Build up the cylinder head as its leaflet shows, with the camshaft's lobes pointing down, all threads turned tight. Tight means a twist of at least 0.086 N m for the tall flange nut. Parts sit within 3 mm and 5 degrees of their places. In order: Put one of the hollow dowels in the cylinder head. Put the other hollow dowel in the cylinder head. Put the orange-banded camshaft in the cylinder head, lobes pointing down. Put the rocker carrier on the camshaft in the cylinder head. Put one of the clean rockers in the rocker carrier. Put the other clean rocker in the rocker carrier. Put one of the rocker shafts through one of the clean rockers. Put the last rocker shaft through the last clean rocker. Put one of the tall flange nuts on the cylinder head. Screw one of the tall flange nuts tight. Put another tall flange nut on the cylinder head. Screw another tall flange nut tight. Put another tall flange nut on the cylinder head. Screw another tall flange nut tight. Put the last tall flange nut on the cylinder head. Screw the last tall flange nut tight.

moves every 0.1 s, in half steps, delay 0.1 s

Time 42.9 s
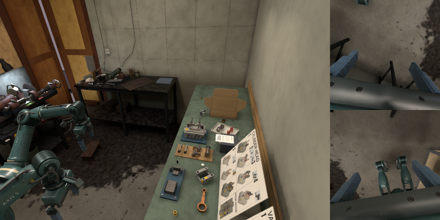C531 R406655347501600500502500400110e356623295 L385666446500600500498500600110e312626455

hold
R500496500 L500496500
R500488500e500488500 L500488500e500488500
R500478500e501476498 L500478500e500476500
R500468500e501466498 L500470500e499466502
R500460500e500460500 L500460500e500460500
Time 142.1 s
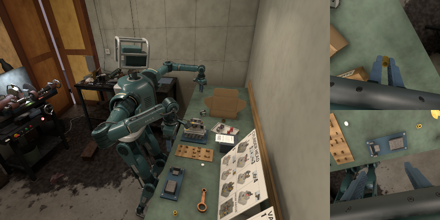C531 R500654423500600501471501404080e431619399 L570686638501600501456500590013e496630657

L458464369498482501500e517486490
L460484369499484502500e527482484
L460496369499484502500e539484479
L458502369497482503500e547480471
L459504367497482503500
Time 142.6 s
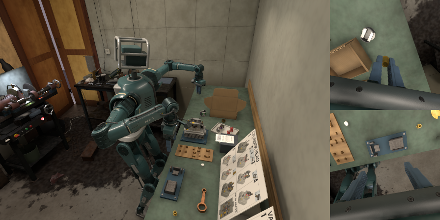C531 R500654423500600501471501404080e431619399 L559678603501600501442500581013e504625652

L461502368498482501500
L458502369498482501500
L458502369498482501500
L458502369499482502500e574474414
L460502369499482502500e572474401
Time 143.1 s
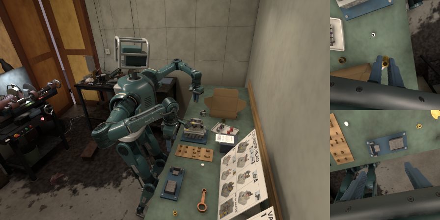C531 R500654423500600501471501404080e431618399 L548679567501600501429500570013e524619634

L460500369498482501500e563478395
L460502369498482501500e555480384
L463502374498482499500e544482381
L464504385500484500500e532490386
L470522409499488502500e522504409
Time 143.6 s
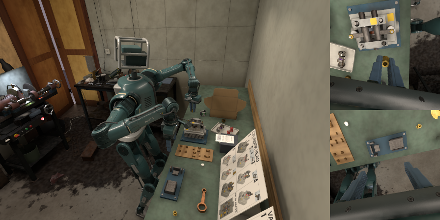C531 R500654423500600501471501404080e431619399 L538679531501600501418500557013e538613603

L481538437498492501500
L490532466
L497514487498498499500
hold
L500502500
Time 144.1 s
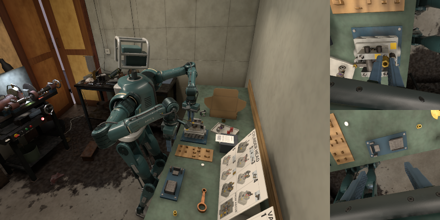C531 R500654423500600501471501404080e431618399 L534685519500600500415500552013e540616593

hold
hold
L501504502502500501500
L501508502
L502512501
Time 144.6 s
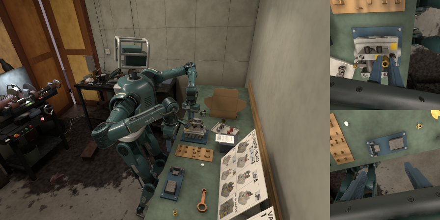C531 R500654423500600501471501404080e431618399 L534686520500600501415500552013e540616593

L500512500
L500508500
L500506500
hold
hold
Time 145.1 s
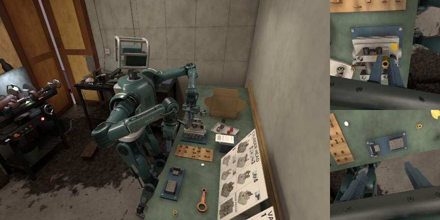C531 R500654423500600501471501404080e431618399 L534688520500600501415500552013e541618593

L500502500500550500500
L502502501500600500500e501506498
L502502501499616502500
L500502500500618500500
L500502500500616500500e501510502
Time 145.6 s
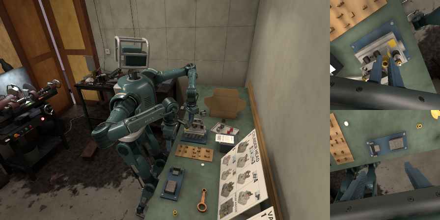C531 R500654423500600501471501404080e431618399 L534688519500600500469500595013e541620593

L500502500502616501500
L500502500502618501500e501502498
L499502502499618502500
L499502502500618500500
L499502502502618501500
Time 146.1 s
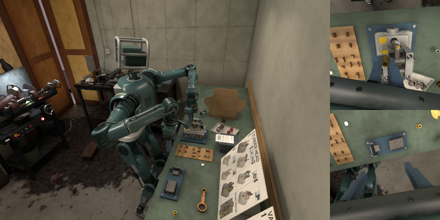C531 R500654423500600501471501404080e431619399 L534688519500600500572500569013e541622594

L499502502502618501500e501504498
L501502502500616500500
L501502502502618501500
L501502502502618501500e501502498
L501502502500616500500
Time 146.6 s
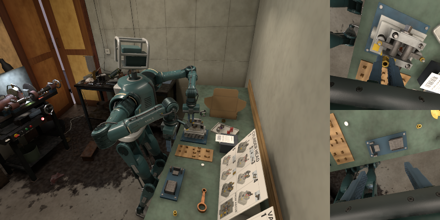C531 R500654423500600501471501404080e431619399 L534688519500600500593501464013e541623594

L501502502500616500500
L501502502500616500500e500502500
L501502502500618500500
L501502502500618500500
L501502502500618500500e500504500
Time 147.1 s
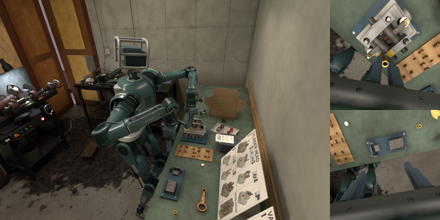C531 R500654423500600501471501404080e431619399 L534688519500600500497500400013e541625594

L501502502500618500500
L501502502500616500500
L503502503500618500500e500502500
L502502501500610500511
L502502501500568500500
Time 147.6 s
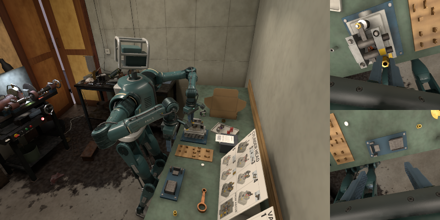C531 R500654423500600501471501404080e431618399 L534688520500600501414500449014e541625594

hold
L500498500500504500500
L500498500500492500500
L501498498500450500500
L501498498500406500500e499490496
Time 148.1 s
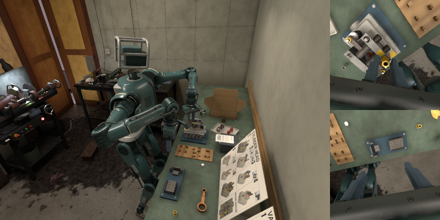C531 R500654423500600501471501404080e431618399 L534688520500600501409500459024e541626594

L500498500500386500500
L500498500500382500500
L500500500500382500500
L500502500500382500500e500496500
L500500500500384500500
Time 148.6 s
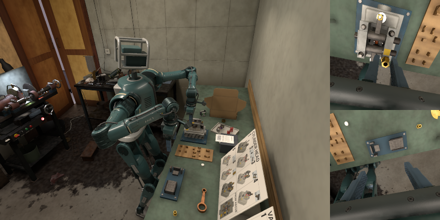C531 R500654423500600501471501404080e431618399 L534688520500600500493500400024e541624594

L500500500502384501500e499490496
L500500500502382501500
L500500500501382498500
L500500500501382498500
L500500500500384500500e499490502
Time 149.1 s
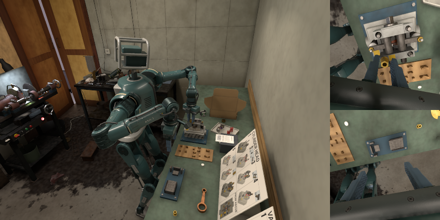C531 R500654423500600501471501404080e431619399 L534688520500600501587500450024e541623594

L500500500500382500500
L500500500500382500500
L500500500500382500500
L500500500500382500500e499490498
L500500500500382500500
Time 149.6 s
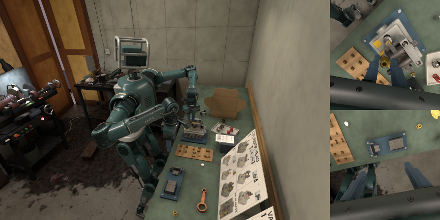C531 R500654423500600501471501404080e431619399 L534688520500600501575500566024e541621593

L500498500500384500500
L500500500500382500500e499490498
L500500500500382500500
L500500500501384498500
L500500500501382498500
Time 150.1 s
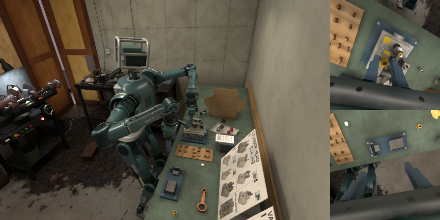C531 R500654423500600501471501404080e431618399 L534688520500600501473499596024e541619593

L500500500500382500500e499490498
L500500500500392500476
L500500500500434500500
L498500499500478500500
L500500500500496500500
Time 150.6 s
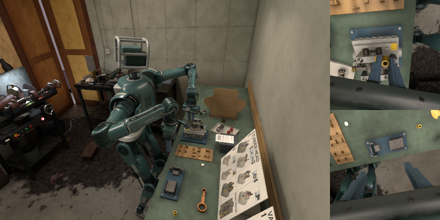C531 R500654423500600501471501404080e431618399 L534688520500600501415499552013e541618593

hold
hold
L500500500500550500500
L500500500500600500500e500502500
L500502500500616500500
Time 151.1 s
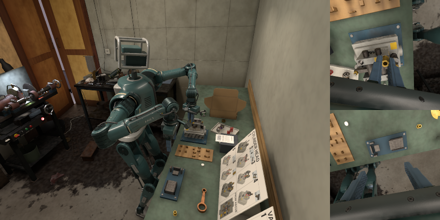C531 R500654423500600501471501404080e431619399 L534688520500600501440499580013e541618593

L500502500499618502500
L500502500499618502500
L499502502500618500500e501506504
L499502502500616500500
L499500502500616500500
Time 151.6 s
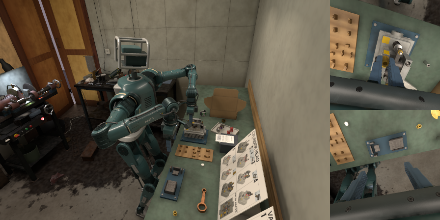C531 R500654423500600501471501404080e431618399 L534688519500600500546500589013e541621593

L499500502502618501500e501504498
L499500502502618501500
L499500504500618500500e500506500
L501500504500616500500
L501500504502616501500e500500500
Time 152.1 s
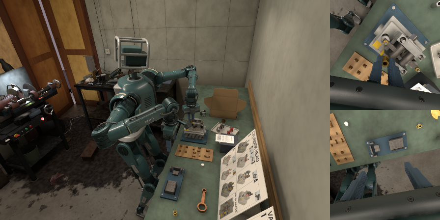C531 R500654423500600501471501404080e431619399 L534688519500600500600500497013e541623594

L501500504502618501500
L501500502500618500500
L503500503500618500500e500504500
L503500503502618501500
L503500503500616500500
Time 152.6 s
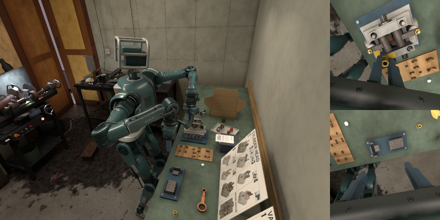C531 R500654423500600501471501404080e431618399 L534688519499600500540501408013e541624594

L503500503500616500500e500504500
L503500503500618500500
L504500501500618500500e500502500
L504500501501616498500
L504500501500616500500
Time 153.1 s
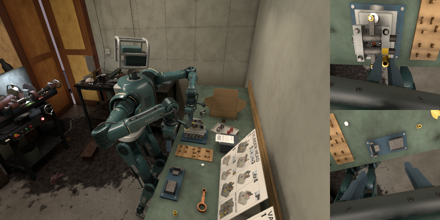C531 R500654423500600501471501404080e431618399 L534688520499600501436500424013e541625594

L504500501500610500511e500502500
L502500501500568500500
hold
L501500498
L501500498500492500500
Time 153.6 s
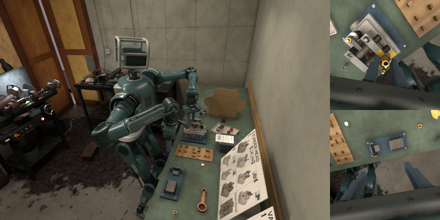C531 R500654423500600501471501404080e431618399 L534689520499600501406500466024e542626594

L500500500501450498500
L500500500501406498500e499490502
L500500500498386499500
L500498500500384500500
L500500500500382500500
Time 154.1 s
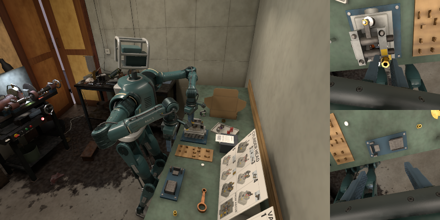C531 R500654423500600501471501404080e431619399 L534688520500600501460500408024e541625594

L500500500500382500500e499494496
L500500500500382500500
L500500500500382500500
L500500500500382500500e499492496
L500500500500384500500
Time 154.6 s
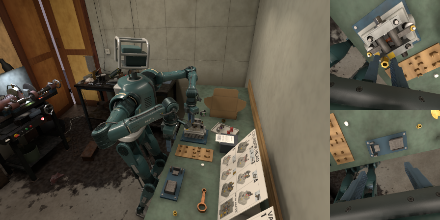C531 R500654423500600501471501404080e431619399 L534688520500600501566501425024e541623594

L500500500500384500500
L500500500500382500500e499494496
L500500500500382500500
L500500500500382500500
L500500500500382500500e499492496
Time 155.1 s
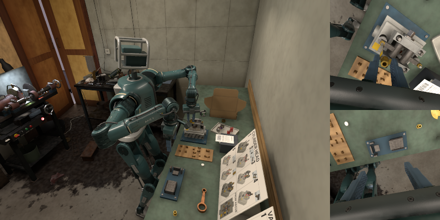C531 R500654423500600501471501404080e431619399 L534688520500600500596500527024e541622594

L500500500500384500500
L500500500500382500500
L500500500500382500500e499492498
L500500500500382500500
L500500500500384500500
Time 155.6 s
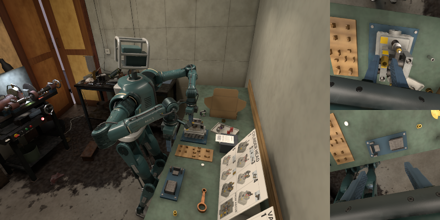C531 R500654423500600501471501404080e431619399 L534688519500600501518499598024e541620593

L500500500500382500500e499490498
L500500500500382500500
L500500500500384500500
L500500500500392500476e499490498
L500500500500432500500
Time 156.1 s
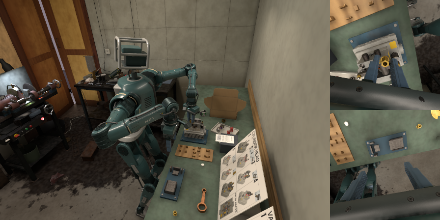C531 R500654423500600501471501404080e431619399 L534688520500600501421499561021e541618593

L500500500500476500500
hold
L500500500
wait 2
L500500500500550500500
L500502500500600500500
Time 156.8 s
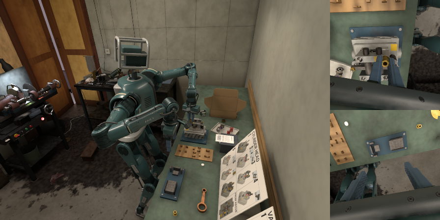C531 R500654423500600501471501404080e431619399 L534688520500600501424499564013e541618593

L500502500500616500500e501508502
L500502500500618500500
L500502500500618500500
L499502502500618500500e501506504
L499502502500618500500
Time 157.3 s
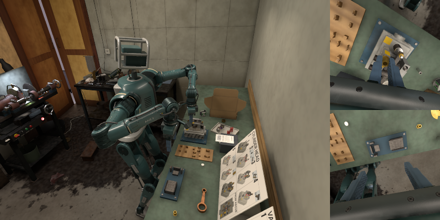C531 R500654423500600501471501404080e431618399 L534688519500600500536500593013e541620593

L499502502502616501500
L499502502502616501500e501504498
L499502502500618500500
L501502502502618501500
L501502502502618501500e501504498
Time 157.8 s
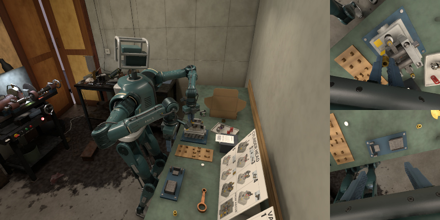C531 R500654423500600501471501404080e431618399 L534689519500600500598500519013e541623593

L501502502500616500500
L501502502500618500500
L501502502502618501500e501504498
L501502502500618500500
L503502503500616500500
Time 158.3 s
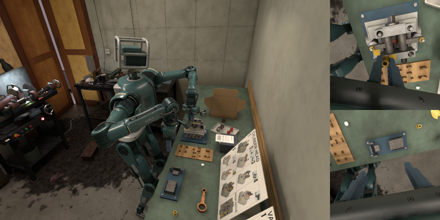C531 R500654423500600501471501404080e431618399 L534689519500600500560500420013e541624594

L503502503500616500500e499500502
L503502503500618500500
L503502503500618500500
L504502501500616500500
L504502501500616500500e500500500
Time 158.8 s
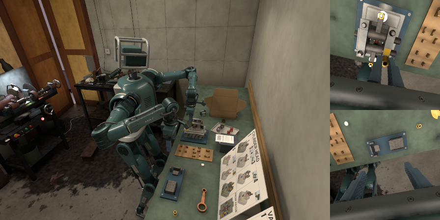C531 R500654423500600501471501404080e431619399 L534689519499600501454500411013e541626594

L504502501500618500500
L504502501500610500511
L502502501500568500500
hold
hold
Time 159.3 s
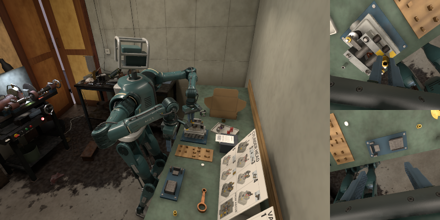C531 R500654423500600501471501404080e431618399 L534689520500600501406500467013e542626594

hold
L502500501500500500500
L500498500500492500500
L501498498500450500500e500494500
L501500498500406500500
